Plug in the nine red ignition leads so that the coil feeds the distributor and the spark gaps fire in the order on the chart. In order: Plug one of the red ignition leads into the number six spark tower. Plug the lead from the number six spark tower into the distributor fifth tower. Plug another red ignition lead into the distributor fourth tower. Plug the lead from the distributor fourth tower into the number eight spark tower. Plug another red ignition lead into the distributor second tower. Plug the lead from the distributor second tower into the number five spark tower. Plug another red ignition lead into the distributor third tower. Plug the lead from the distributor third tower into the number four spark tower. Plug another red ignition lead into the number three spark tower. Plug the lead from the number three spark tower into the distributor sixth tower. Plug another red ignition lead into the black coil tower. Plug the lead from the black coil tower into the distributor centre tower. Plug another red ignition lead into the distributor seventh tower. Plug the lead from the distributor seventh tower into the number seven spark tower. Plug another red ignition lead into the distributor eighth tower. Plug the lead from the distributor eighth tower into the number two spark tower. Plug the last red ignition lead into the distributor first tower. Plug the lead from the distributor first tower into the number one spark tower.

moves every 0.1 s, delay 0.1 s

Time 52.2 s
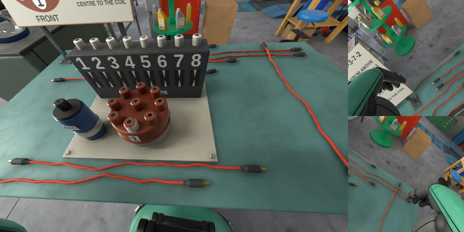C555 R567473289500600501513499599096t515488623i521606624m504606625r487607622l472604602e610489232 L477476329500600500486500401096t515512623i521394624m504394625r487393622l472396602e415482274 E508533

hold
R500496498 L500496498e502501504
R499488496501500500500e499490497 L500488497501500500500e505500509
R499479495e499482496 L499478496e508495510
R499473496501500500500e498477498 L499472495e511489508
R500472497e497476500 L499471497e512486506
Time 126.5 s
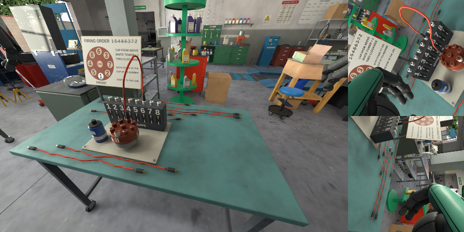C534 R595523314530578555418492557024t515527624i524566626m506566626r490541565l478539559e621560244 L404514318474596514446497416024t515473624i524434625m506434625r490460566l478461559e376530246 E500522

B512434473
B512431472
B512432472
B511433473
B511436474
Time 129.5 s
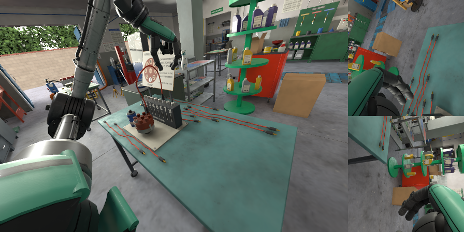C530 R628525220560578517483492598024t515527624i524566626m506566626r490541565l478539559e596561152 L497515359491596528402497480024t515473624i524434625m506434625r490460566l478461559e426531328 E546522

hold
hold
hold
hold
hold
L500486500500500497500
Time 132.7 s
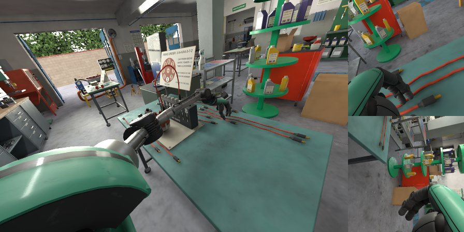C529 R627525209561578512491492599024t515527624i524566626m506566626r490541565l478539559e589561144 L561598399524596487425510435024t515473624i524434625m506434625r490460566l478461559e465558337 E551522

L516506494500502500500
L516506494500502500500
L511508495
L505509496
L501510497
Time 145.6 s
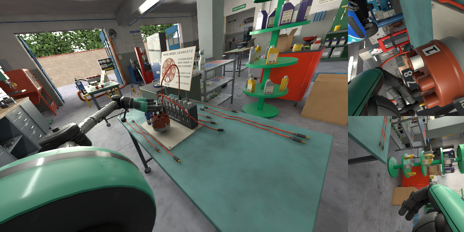C529 R627525209561578512491492599024t515527624i524566626m506566626r490541565l478539559e589561145 L462572408572537559436503577007t514464623i524443624m505441625r490457556l478458551e409549319 E551522

L500509502493500501500
L500511502493500501500
L500512503494500501500
L499513503494500502500t508471487i497510497m501519491
Lt508470486i497512495m501518492
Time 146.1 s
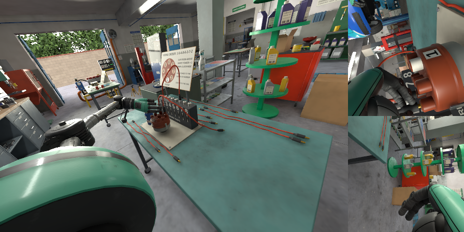C529 R627525209561578512491491599024t515527624i524566626m506566626r490541565l478539559e589562145 L463574409572542555436511576006t511464623i524445624m504440625r490457556l478458551e412546323 E551522

L500509503
hold
hold
hold
hold
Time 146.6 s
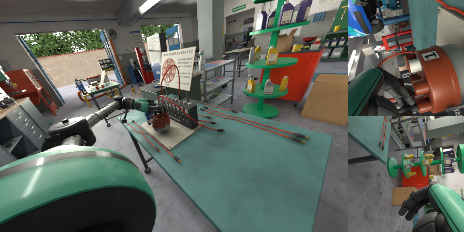C529 R627525209561578512491491599024t515527624i524566626m506566626r490541565l478539559e589562145 L462575409572544553436512576006t510463623i524445624m505439626r490457556l478458551e413545323 E551522

L500505502503500501500
L500503501507500500500
L500501500510499500500
L500499499510499500500e489505491
L500498500506500500500
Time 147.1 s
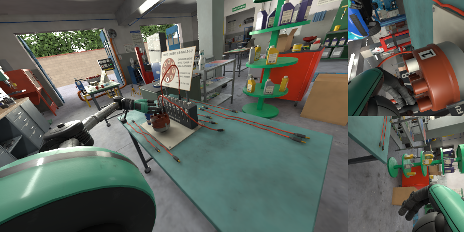C529 R627525209561578512491492599024t515527624i524566626m506566626r490541565l478539559e589561145 L462575408572539557436506577006t512464623i524445624m505440626r490457556l478458551e410548320 E551522

hold
L501499501501500499500
Lt504470486
hold
Lt503477490i498510496m500513494
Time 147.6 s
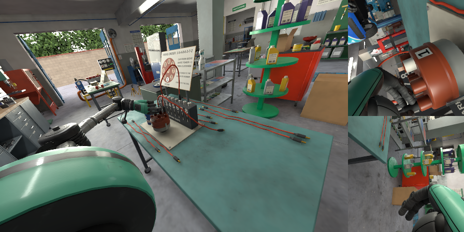C529 R627525209561578512491492599024t515527624i524566626m506566626r490541565l478539559e589561144 L462575408572536559436502577007t513464623i524444624m505440626r490457556l478458551e409548319 E551522

Lt501492498i499503499m500505498
Lt500501500i500499500m500499500
Lt500501500i500499500m500499500
Lt500501500i500498500m500498500
Lt500502500i500498500m500498500
Lt501505500i500495500m500496499r500501501l500501501
Li500494500m501497499r500501502l500500503
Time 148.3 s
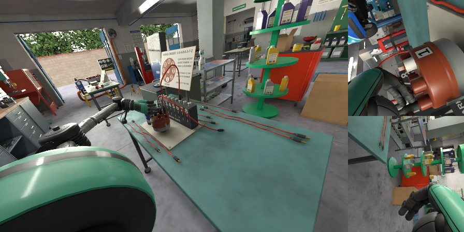C529 R627525209561578512491492599024t515527624i524566626m506566626r490541565l478539559e589561144 L462574408572536559436502577013t513467624i524441624m505437626r490457556l478458551e409548318 E551522

Lt502503500i499494500m501499499r500502506l500501504
Li499497501m501500500r500501504l501502506
L498499498r500503504
L490495491500500499500i500501501r500501505l500501502
L482491481499499497500t500500501l500500502
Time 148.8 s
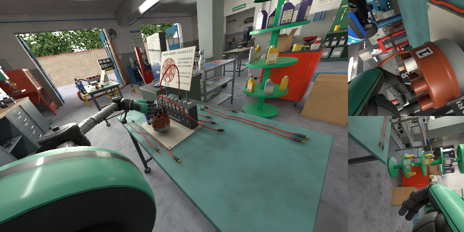C529 R627525209561578512491492599024t515527624i524566626m506566626r490541565l478539559e589561144 L462574408572536559436502577021t515471624i524435625m506435625r490460562l478460557e409548318 E551522

L483487464495498493500
L493487449492498489500t500502501i500498500m500499500
L513492445489498487500t500502500i500498500r500500501
L533498448486499486500e484521457
L547503454485499485500e491518467
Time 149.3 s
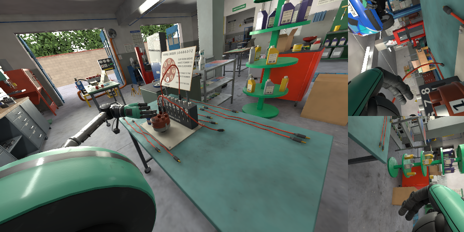C529 R627525209561578512491492599024t515527624i524566626m506566626r490541565l478539559e590561145 L461569386575531558435522572023t514473625i524434626m506434625r490460566l478460559e397559299 E551522

L553506459485499484500l501501501e496518473
L556506463484498484500
L558506467483498485500
L560505471483497486500
L563505474482496487500
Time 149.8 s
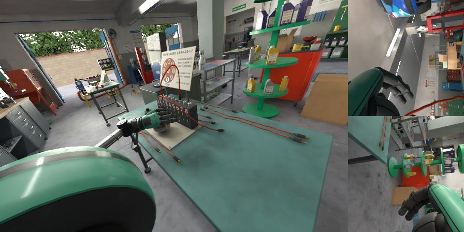C529 R627525209561578512491492599024t515527624i524566626m506566626r490541565l478539559e590562145 L489571366580527553442558558024t514473624i524434626m506434625r490460566l479461560e395569286 E551522

L564504479481494488500
L565503483480493489500
L566501486479492490500
L567499488479491492500
L567496489478490494500
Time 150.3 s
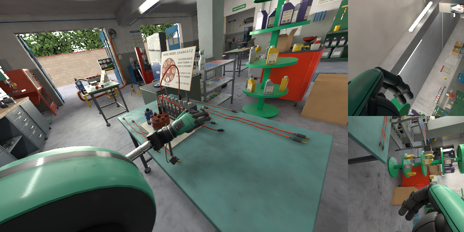C529 R627525209561578512491492599024t515527624i524566626m506566626r490541565l478539559e589561144 L520572357580529553451582530024t514473624i524434626m506434625r490460566l479461560e404581290 E551522

L566493489476490496500
L563491487475491498500
L559490487476492500500
L545491488481494501500
L530493490488496502500
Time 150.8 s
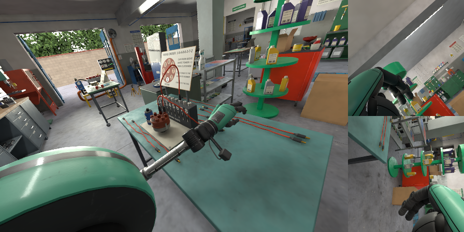C529 R627525209561578512491492599024t515527624i524566626m506566626r490541565l478539559e589561144 L556568351573548549456588481024t514473624i524434626m506434625r490460566l479461560e431597301 E551522

L515497494494498501500
hold
hold
hold
hold
hold
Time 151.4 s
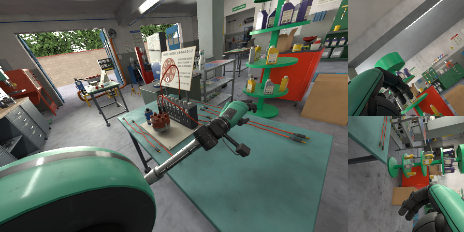C529 R627525209561578512491492599024t515527624i524566626m506566626r490541565l478539559e589562144 L561567348571552547455585473024t514473624i524434626m506434625r490460566l479461560e441600303 E551522

L500501499
hold
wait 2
B499500505
B495501518
B491501535
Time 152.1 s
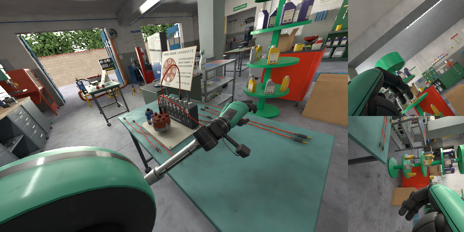C529 R627525209561578512491492599024t515527624i524566626m506566626r490541565l478539559e589562144 L561568348571552547455585473024t514473624i524434626m506434625r490460566l479461560e442600303 E551522

L497499500500500500500 B487502550
B484502559
B484502561
B486501555
B489501543
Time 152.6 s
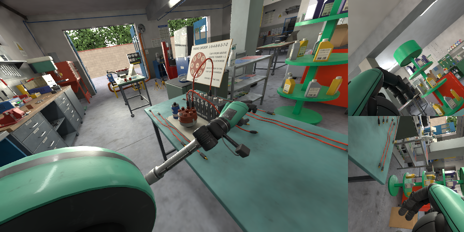C529 R627525209562578512491492599024t515527624i524566626m506566626r490541565l478539559e589562142 L561568348571552547455585473024t514473624i524434626m506434625r490460566l479461560e444600304 E551522

B493501525
hold
hold
hold
hold
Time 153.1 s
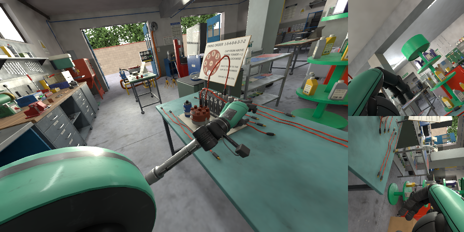C529 R627525209561578512491492599024t515527624i524566626m506566626r490541565l478539559e589561144 L561568348571552547455585473024t514473624i524434626m506434625r490460566l479461560e441600303 E551522

hold
L500487500499498500500
L502476500496495499500
L510477503489490500500
L518487507483487501500
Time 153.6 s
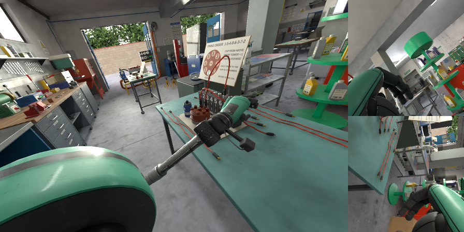C529 R627525209561578512491492599024t515527624i524566626m506566626r490541565l478539559e590562144 L561563348570553548457585469024t514473624i524434626m506434625r490460566l479461560e445600304 E551522

L523500509479486502500
L525512509478486502500
L526520508478486503500
L526524508479486504500e548493493
L526527507479485505500e539486502
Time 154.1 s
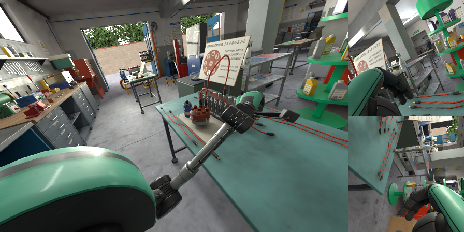C529 R627525209561578512491492599024t515527624i524566626m506566626r490541565l478539559e589561144 L574567353555574539467562428024t514473624i524434626m506434625r490460566l479461560e473602302 E551522

L525530507480485506500e532481510
L523532507480484506500e529479512
L521535506481483506500e527477512
L520537504482483507500e525475513
L517537504483484507500e523473513
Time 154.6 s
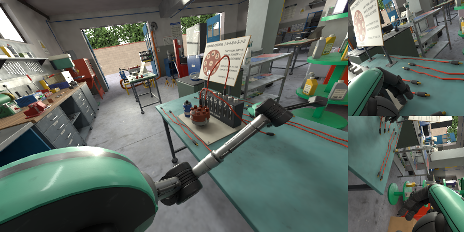C529 R627525209561578512491492599024t515527624i524566626m506566626r490541565l478539559e589562144 L586585355537591521487528405024t514473624i524434626m506434625r490460566l479461560e491593306 E551522

L511531503487487506500e518478510
L506520502491491504500e512483506
L503510501495495502500e507491503
L501503500
hold
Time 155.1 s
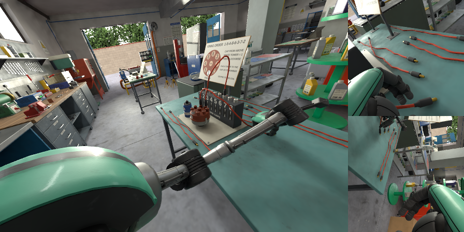C529 R627525209561578512491492599024t515527624i524566626m506566626r490541565l478539559e589562144 L591597356526596510502510401024t514473624i524434626m506434625r490460566l479461560e499583310 E551522

hold
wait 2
L499499501
hold
L499499501
hold
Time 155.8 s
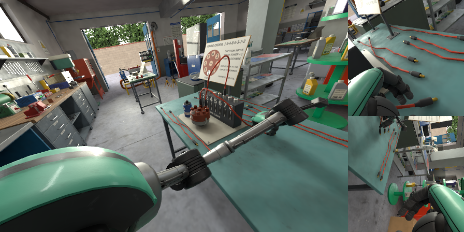C529 R627525209561578512491492599024t515527624i524566626m506566626r490541565l478539559e589562144 L590597356526596510502510401024t514473624i524434626m506434625r490460566l479461560e499583310 E551522

hold
hold
L504501502500500508500
L509502505500499515500
L512501505500499518500
L511502505499499518500
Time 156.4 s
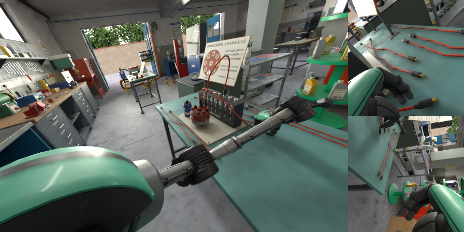C529 R627525209561578512491492599024t515527624i524566626m506566626r490541565l478539559e589562144 L592598357512599510502510401024t514473624i524434626m506434625r490460566l479461560e504578309 E551522

L510502505499499517500
L509502504500499516500
L507503503500500512500
L505506501
L503509501
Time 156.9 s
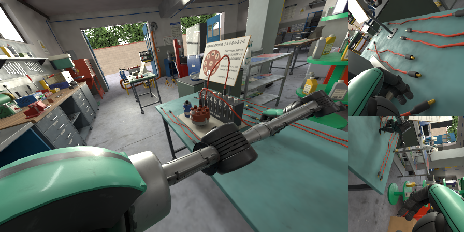C529 R627525209561578512491492599024t515527624i524566626m506566626r490541565l478539559e589561144 L596600359486599509500509400024t514473624i524434626m506434625r490460566l479461560e521556301 E551522

L502510501
L501508501
L501506500
L500505500
hold
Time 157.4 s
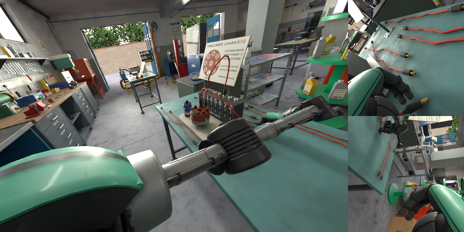C529 R627525209561578512491492599024t515527624i524566626m506566626r490541565l478539559e589562144 L597604359485599509500509400024t514473624i524434626m506434625r490460566l479461560e524551298 E551522

hold
hold
Lt501494500i500506500m500505500
hold
Li500506500m500505500
Lt500495500i500506500m500505500
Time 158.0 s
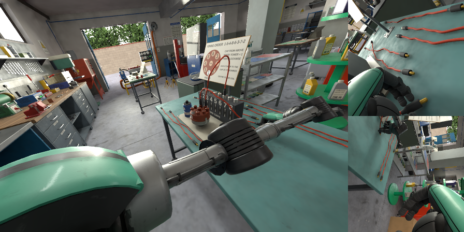C529 R627525209561578512491492599024t515527624i524566626m506566626r490541565l478539559e589562144 L597605360486599509500509400015t515468625i524439626m506438626r490460566l479461560e524551297 E551522

Lt500495500i500506500m500505500
Lt500500499i500501500m500506500
Lt501490497i499506498m500504498r500500499l500500499
Lt502480493i498510496m500507496r500500497l500500497
Lt503472489i497513495m500510494l501500497
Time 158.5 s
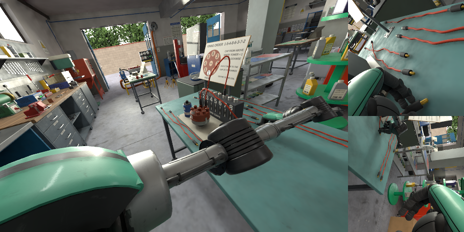C529 R627525209561578512491492599024t515527624i524566626m506566626r490541565l478539559e589562144 L597605360486599509500509400010t515467625i524442626m506442626r490460566l479461559e524551297 E551522

Lm499511494r500500497
Li497514494m499513493r500500497l501499497
hold
Lr500500497
Lm499512494r500500497l500500498
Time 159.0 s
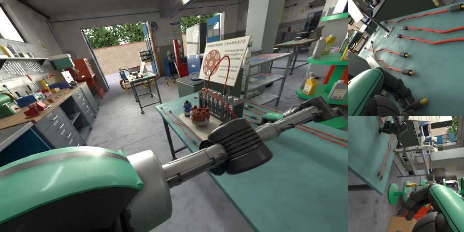C529 R627525209561578512491492599024t515527624i524566626m506566626r490541565l478539559e589562144 L597605360486599509500509400008t515465624i523442626m506442625r490460561l479460555e524551297 E551522

hold
Lt501487496i499507498m500506497r500500499
Lt500501500i500501500m501500500r500500502l500500501
Li500499500m501499500r500500502
Lt500501500i500499500m500499500
Lt500501500i500498500m500498500
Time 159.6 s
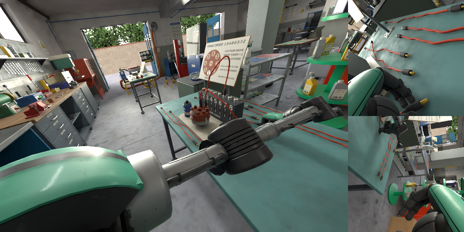C529 R627525209561578512491492599024t515527624i524566626m506566626r490541565l478539559e589562144 L597605360486599509500509400011t515467625i524441626m507441626r490461560l479460554e524551297 E551522

Lt500502500i500497500m500497500
Lt500503499i499497499
Lt500502500l501500501
Lt500501500i500499500r500500502l500500502
Lt500499500l500501504
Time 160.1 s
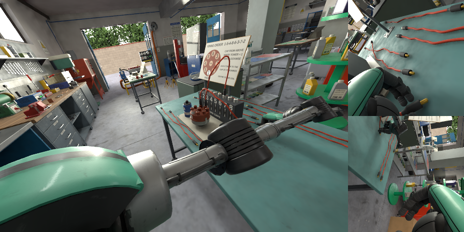C529 R627525209561578512491492599024t515527624i524566626m506566626r490541565l478539559e589562144 L597605360486599509500509400017t515470624i523438625m507437626r490460561l479460555e524551297 E551522

Lt500499500r500500502e502495497
L500501500r500500502l500500502
Lt500495500i500506499m500506499r500499503l500500502
Le502497497
Li500506500m500506500
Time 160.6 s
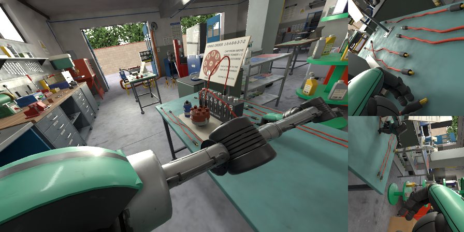C529 R627525209561578512491492599024t515527624i524566626m506566626r490541565l478539559e589562144 L597605360486599509500509400017t515469624i524437626m507437626r491461564l478461558e525549296 E551522

Lt501495498i500501499m499502499
L499500500t502485495i499505498m499505497r500500498l501499498
Lt503476491i498510496m499509495r500500497
Lt503475490i498512495m499511494l501499497
Lm499512494r499500497
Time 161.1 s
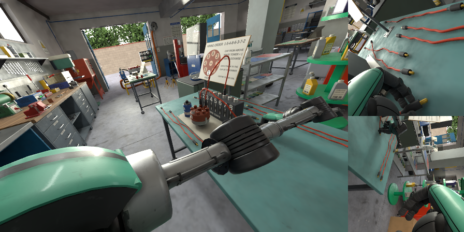C529 R627525209561578512491492599024t515527624i524566626m506566626r490541565l478539559e589561144 L597605359485599509500509400010t515466624i524441625m506441625r491460565l479461559e525548296 E551522

Li498512495r499500497l500500498
Ll500500498
Li497512496r500500497l500500498
L500495500e497505504
L501486501501501501500r500499497l500499498e493510508
